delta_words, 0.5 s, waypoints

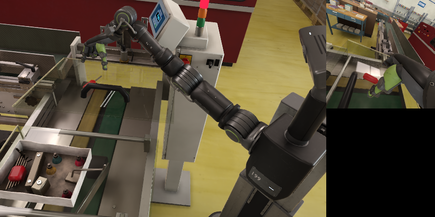R -220 532 821, -10 94 -34, -90 6 43, 60, tips 16 -2 113, 17 97 110, 6 50 71, -12 47 64, -26 44 58. Camera 692, 5 67 74, 100 -8 0

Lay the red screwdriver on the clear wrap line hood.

done
